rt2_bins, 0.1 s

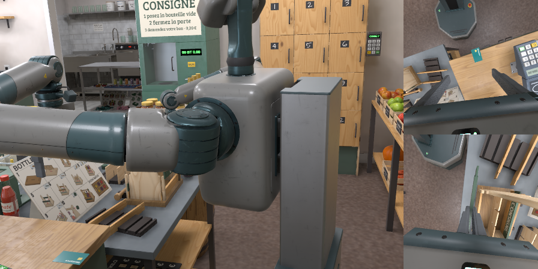R 511 -451 169, -1 1 -100, 99 16 -1, 8. L 544 119 359, 0 0 -100, 0 100 0, 128. Base. Camera -264 891 724, 42 -87 -28, -91 -42 -5

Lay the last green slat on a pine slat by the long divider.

0 136 122 127 128 128 129 255 128 128 128 128 128 128 0 128 128 128
